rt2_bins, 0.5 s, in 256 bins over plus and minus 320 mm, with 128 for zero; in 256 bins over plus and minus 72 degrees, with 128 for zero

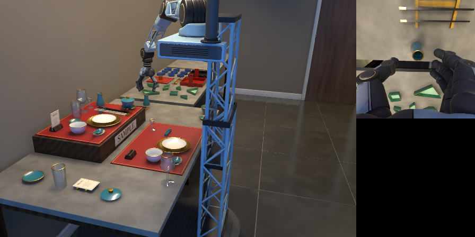R 576 -659 137, 2 0 -100, 100 -1 2, 83, tips 0 -54 176, 30 52 178, 0 52 178, -30 52 178. Base. Camera -302 1575 826, 25 -90 -37, -96 -27 2

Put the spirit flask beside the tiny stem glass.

0 131 129 117 128 128 128 157 128 134 128 128 122 128 128 122 128 128 122 128 128 128 128
